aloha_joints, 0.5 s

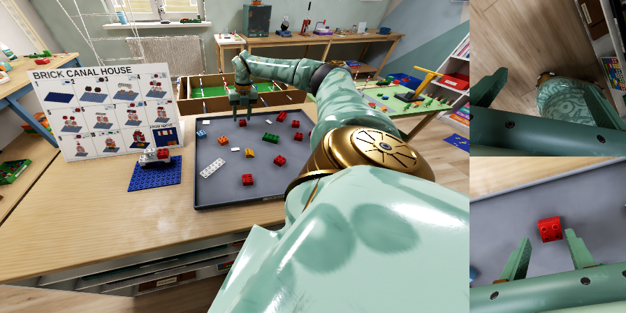R joints 109 82 -99 76 -120 104 11, 471 -602 847, 0 1 -100, -76 -65 -1, 50. L joints 30 44 -40 121 86 -123 92, 396 239 666, 0 0 -100, 0 -100 0, 110. Torso joints 197. Base. Head -58 46. Camera 174 -69 1230, 37 -59 -72, -85 -53 0
[0.517, 0.770, -0.690, 2.114, 1.503, -2.146, 1.609, 1.00, 1.909, 1.425, -1.720, 1.325, -2.099, 1.813, 0.192, 0.45, 0.197, 0.000, 0.000, 0.000, -1.012, 0.803]

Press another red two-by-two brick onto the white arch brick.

[0.517, 0.769, -0.691, 2.113, 1.503, -2.147, 1.609, 1.00, 1.899, 1.427, -1.720, 1.310, -2.096, 1.797, 0.190, 0.45, 0.197, 0.000, 0.000, 0.000, -1.011, 0.803]
